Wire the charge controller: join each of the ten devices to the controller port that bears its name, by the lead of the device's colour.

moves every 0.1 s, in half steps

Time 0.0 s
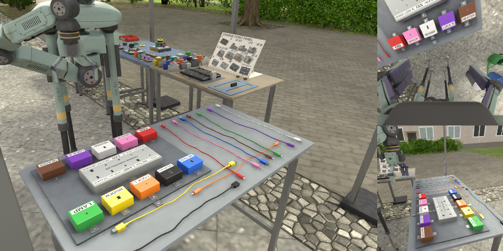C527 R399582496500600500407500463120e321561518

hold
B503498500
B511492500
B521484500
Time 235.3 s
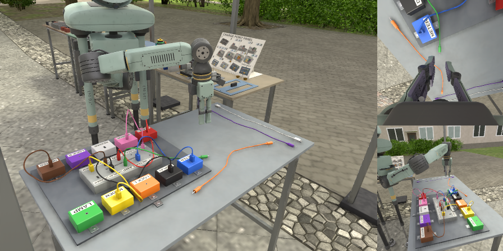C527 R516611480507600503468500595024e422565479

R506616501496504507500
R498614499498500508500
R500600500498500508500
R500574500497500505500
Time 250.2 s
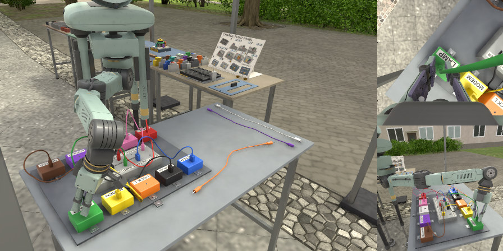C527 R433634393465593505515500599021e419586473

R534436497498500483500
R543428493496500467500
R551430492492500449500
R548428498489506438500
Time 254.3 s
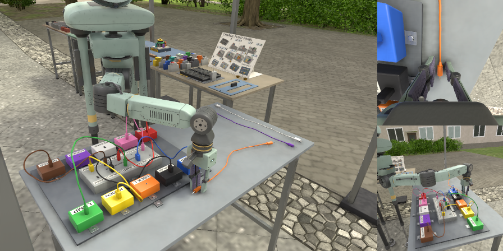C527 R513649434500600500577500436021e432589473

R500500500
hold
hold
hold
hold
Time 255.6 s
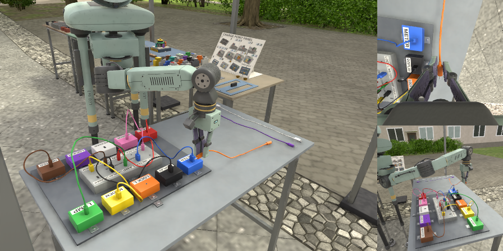C527 R515616440502600502575500434012e434574477

R523458592510510490500
R529486609513512489500
R531504615515512486500
R530514612518510485500e471526490
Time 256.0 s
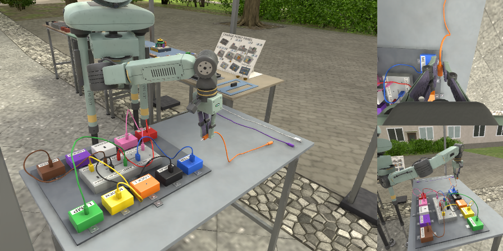C527 R521612462512599510570499428012e429572477

R521548588520508482500
R514582556521506480500
R506598526521504480500
R500594507517500482500
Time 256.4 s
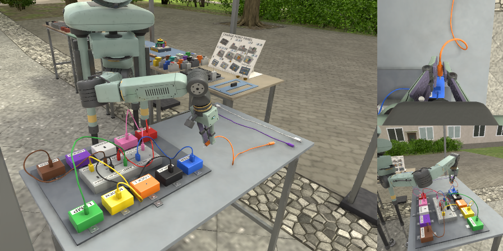C527 R523629473526594523567500426012e421584473

R496578495513500485500
R491560492510500490500
R487530490504500498500
R490502490496500502500
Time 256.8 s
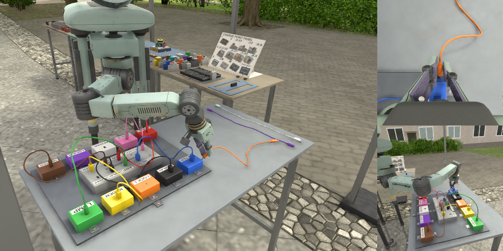C527 R521639471530591528567500426012e415595472

R490486490493500508500
R489482491491500511500
R486484488489500512500
R484486484489500512500
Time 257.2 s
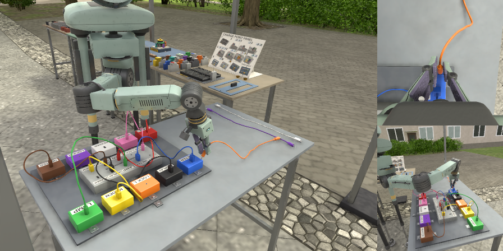C527 R519635469524595521567500426012e416590473

R484490484489500512500
R486492488491500511494
R492480493492500509500
R498460499492500509500
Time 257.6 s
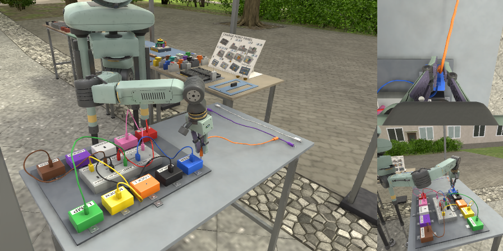C527 R517632467517597515567500426012e418584473

R501428503488500514500e531448511
R503404502484500516500
R501390491483500518500
R493394473485498519500
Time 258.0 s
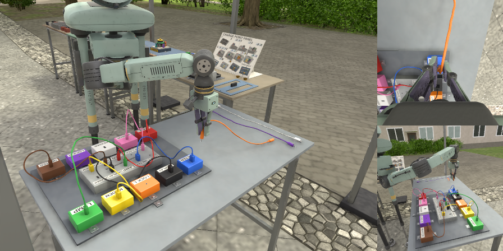C527 R517611465505600504567500426011e425571477

R481430438490496513500
R469466406493494508500
R460490389496492502500
R454498388497492501500
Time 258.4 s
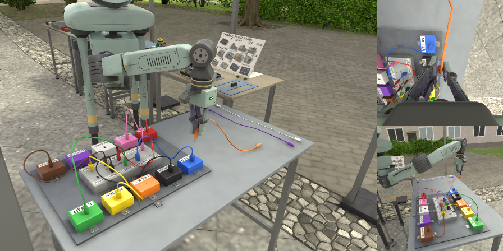C527 R510603446500600501571500429011e429566479

R442502393498492499500
R429504403498492499500
R409504429500490500500
R392504456499490502500
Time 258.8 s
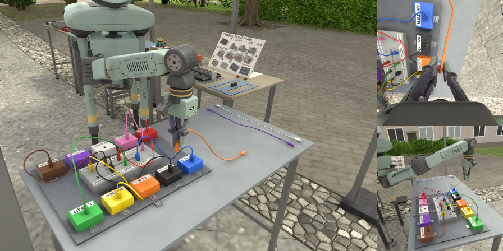C527 R493604428500600501575500434011e424567478

R383510486501492498500
R390524506505494496500
R418556510513494489500
R450584506522496485500e438568492
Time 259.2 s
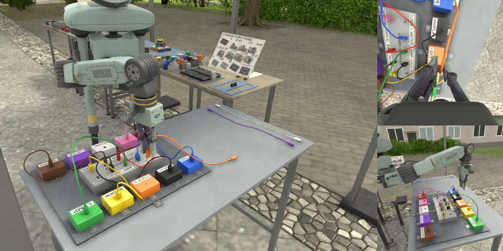C527 R472612428506600506578499438011e402571479

R478594501523498484500e467576485
R494588499521500484500e482570487
R498562499514500487500
R500538500508500493500
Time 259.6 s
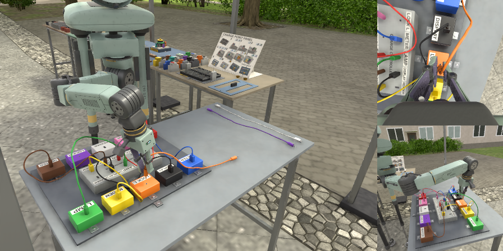C527 R471628428516597520579500438011e396586477

R500520500505500496500
R500510500
hold
R500502500
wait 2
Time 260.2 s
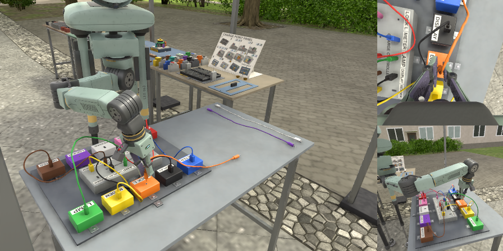C527 R471630428517596521579500438011e396588477

hold
R501500498
R501504498
R500508500
R500510500
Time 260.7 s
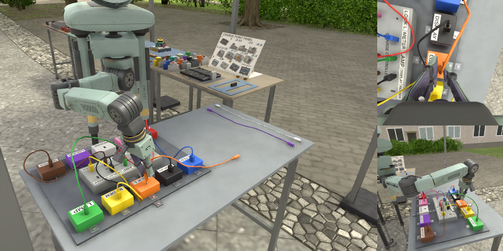C527 R471631428517596521579500438011e396588476

R501510498499500502500
R500510500
R500510500
R500512500
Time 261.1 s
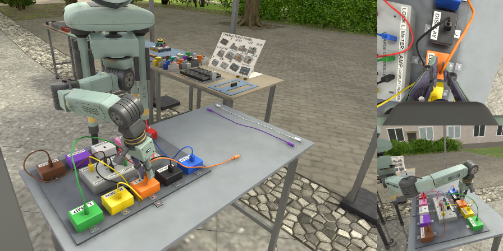C527 R471634428516596521579500438011e396589476

R500512500
R500514500
R500514500
R501516498
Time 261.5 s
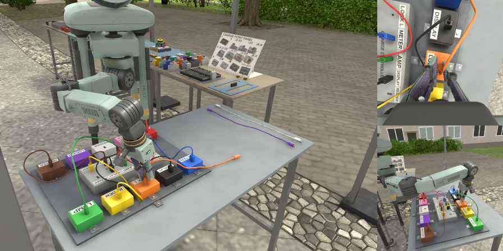C527 R471635428516596521579500438011e396590476

R501518498
R501520498
R500518500
R500518500
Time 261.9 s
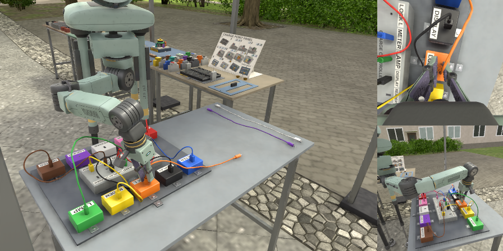C527 R471636428516596521579500438011e396591476

R501522498
R501524498
R501526498
R501530498
R501504498
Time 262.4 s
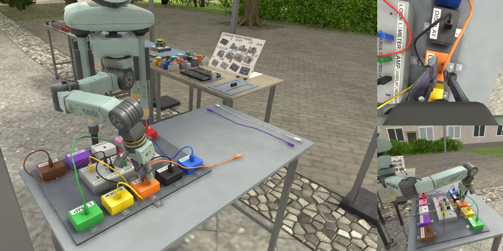C527 R471636428517596520579500438011e396591476

hold
hold
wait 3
R500500500
R500498500
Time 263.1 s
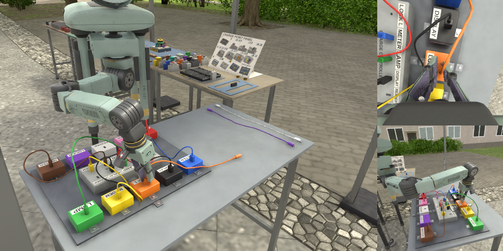C527 R471636428516596521579500438011e396590476

hold
hold
R500498500500500500511
hold
hold
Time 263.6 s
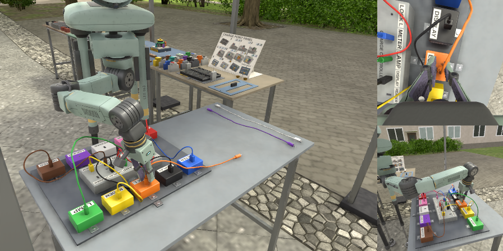C527 R471636428516596521579500438021e396590476

hold
hold
hold
R499492497
R496478495
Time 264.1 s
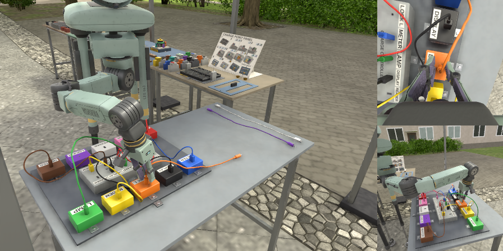C527 R471634428516596521579500438022e396590476

R489456487
R480434475
R473424463
R463424453496500502500
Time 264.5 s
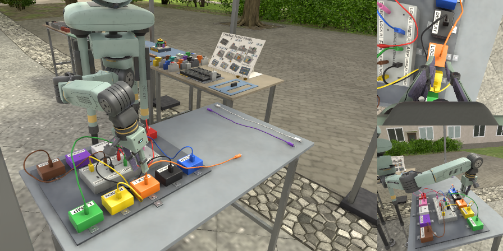C527 R466620421516596521579500438022e399583476

R471420462485496510500
R492410486468490523500
R525420517465472524500
R556452546476448514500
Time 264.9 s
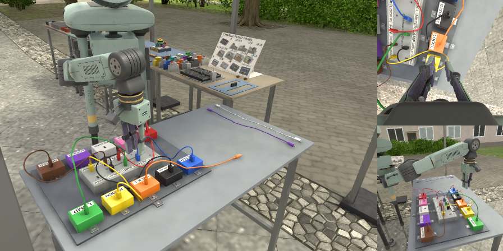C527 R467603421502600502587499451022e403570479

R573486558490432506500
R579498564496424502500
R577500563500426500500
R580500562502426501500
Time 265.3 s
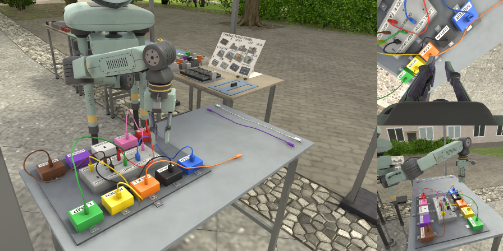C527 R483602434500600500600500504022e408568479

R580500562502424501500
R580500562501424498500
R581500560501424498500
R578500557500428500500
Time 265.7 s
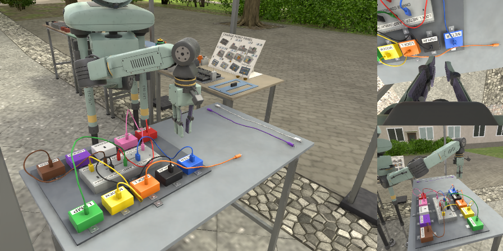C527 R501602448500600500582500558022e419569478

R580500558500426500500
R578500557501426498500
R582500559501424498500
R583502557500424500500
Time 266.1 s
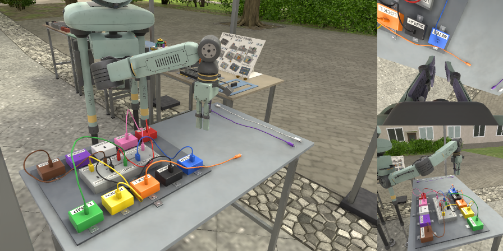C527 R518602460500600500538500592022e433570478

R581502556500426500500
R583500557500426500500
R584500555500426500500
R585500556501424498500
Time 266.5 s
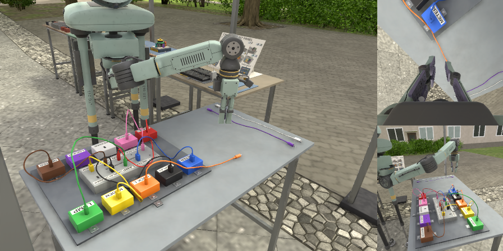C527 R536602472499600500483500599022e450571482

R584516555501426498500
R577540551498434499500e562512524
R557570538498450499500e535522511
R528598519501474498500
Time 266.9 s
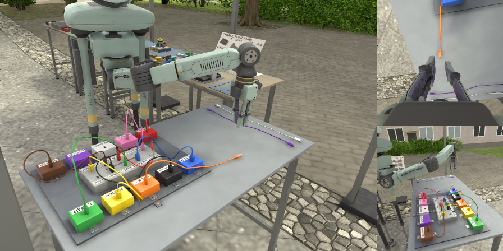C527 R551614482499600500443500582022e464574487

R509614505501492498500
R503612499
R500592500
R498560499
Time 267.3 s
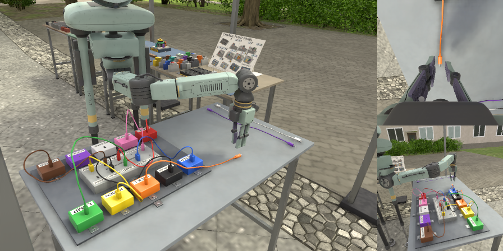C527 R551635482500600500442500581022e462585483

R498534499
R500514500
hold
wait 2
R500512500
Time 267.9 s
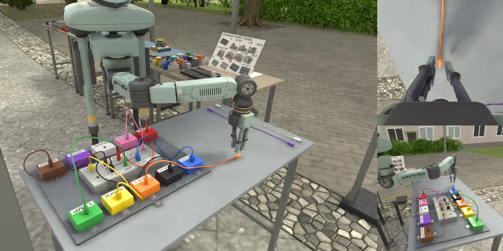C527 R551638482500600500442500581022e461587482

R502526501
R502540501
R500544500
R500538500
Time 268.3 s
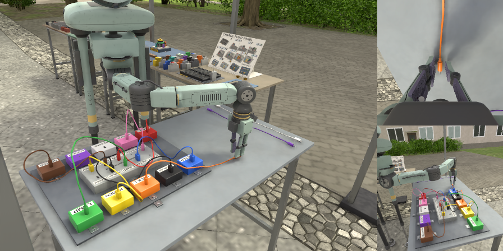C527 R552646483500600500442500581022e461591482

R500526500
R500516500
R500506500500500500488
hold
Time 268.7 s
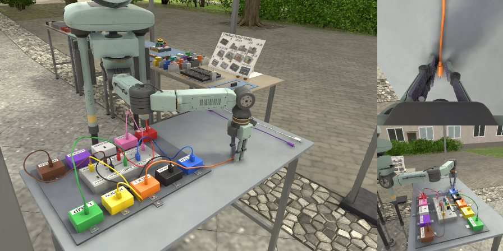C527 R552650483500600500442500581022e461593482

R500500500
hold
hold
R500500500500500500497
